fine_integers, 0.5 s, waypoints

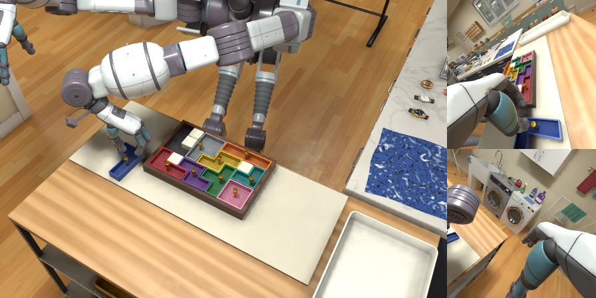R 715 -529 316, 0 0 -100, 100 0 0, 119, tips 21 -14 152, 30 130 154, 6 130 155. L 751 -192 97, -2 0 -100, 22 -98 0, 27, tips 21 -34 154, 33 -81 154, 9 -82 154. Base. Camera 1501 300 1092, -63 -16 -76, -27 96 2
71468,-52943,31642,22220,22193,-21,11900,2131,-1359,15191,2994,12959,15360,574,13026,15451,75143,-19233,9717,31226,3408,-326,2733,2114,-3403,15354,3346,-8145,15430,894,-8207,15430,0,0,0

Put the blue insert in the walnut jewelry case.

71436,-52934,31621,22220,22199,-1,11900,2124,-1353,15192,2996,12954,15362,572,13022,15453,76442,-21392,8296,30649,6858,-2,2803,2125,-3377,15358,3348,-8098,15436,895,-8200,15433,-9,0,-1
